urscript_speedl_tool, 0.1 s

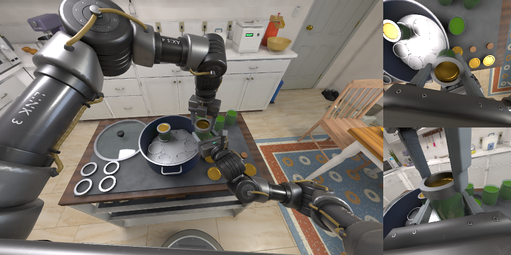R 48 471 405, -39 21 90, 92 -1 40, 68. L 47 417 405, 0 100 0, 95 0 -33, 72. Camera 685, 0 73 68, 100 0 0

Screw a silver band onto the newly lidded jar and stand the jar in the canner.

speedl(in_tool([0.000, 0.000, 0.000, 0.00, 0.00, 0.00]), a=5) # right
rq_move(119) # right
speedl(in_tool([0.000, 0.000, 0.000, 0.00, 0.00, 0.00]), a=5) # left
rq_move(110) # left
